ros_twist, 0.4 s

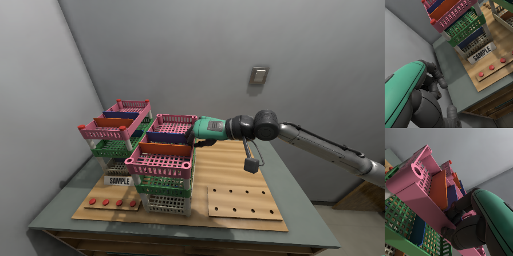R 426 -49 1156, 45 30 -84, 17 90 41, 0, tips 14 39 123, 23 53 125, 6 56 126, -10 43 56, -22 42 51. L 259 432 1184, -1 0 -100, -99 15 1, 19, tips 17 -23 107, 17 -71 107, 7 -44 74, -10 -40 66, -21 -39 60. Base. Camera 100 -9 1442, 83 -9 -56, -10 -99 0

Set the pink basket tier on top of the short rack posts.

right_twist: {linear: {x: 0.000, y: -0.027, z: 0.066}, angular: {x: -0.01, y: 0.00, z: 0.00}}
right_gripper: {position: 0.014}
right_thumb: {thumb_x: 0.002, thumb_y: -0.025, thumb_z: 0.001}
right_index: {index_x: 0.000, index_y: 0.024, index_z: 0.001}
right_middle: {middle_x: 0.000, middle_y: 0.022, middle_z: 0.000}
right_ring: {ring_x: 0.001, ring_y: -0.003, ring_z: 0.007}
right_little: {little_x: -0.002, little_y: -0.002, little_z: 0.004}
left_twist: {linear: {x: 0.112, y: -0.049, z: -0.199}, angular: {x: 0.01, y: 0.00, z: 0.00}}
left_gripper: {position: 0.019}
left_thumb: {thumb_x: 0.000, thumb_y: 0.000, thumb_z: 0.000}
left_index: {index_x: 0.000, index_y: 0.000, index_z: 0.000}
left_middle: {middle_x: 0.000, middle_y: 0.000, middle_z: 0.000}
left_ring: {ring_x: 0.000, ring_y: 0.000, ring_z: 0.000}
left_little: {little_x: 0.000, little_y: 0.000, little_z: 0.000}
cmd_vel: {linear: {x: 0.000, y: 0.000}, angular: {z: 0.000}}
